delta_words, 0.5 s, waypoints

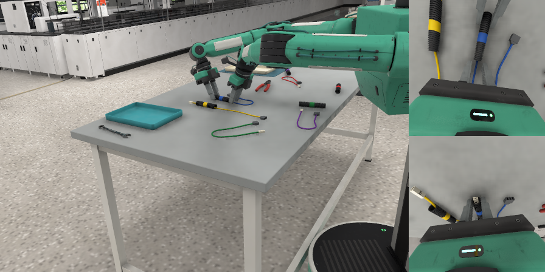R 20 451 1511, 31 90 -30, 69 0 73, 20. L 99 446 1438, -28 92 27, 65 -2 76, 24. Base. Camera 466, -2 39 92, 100 6 0

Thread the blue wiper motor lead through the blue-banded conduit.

R right 0 close 20 L right 32 up 16 near 32 tipnear 2 cw 3 tipright 2 B500500500
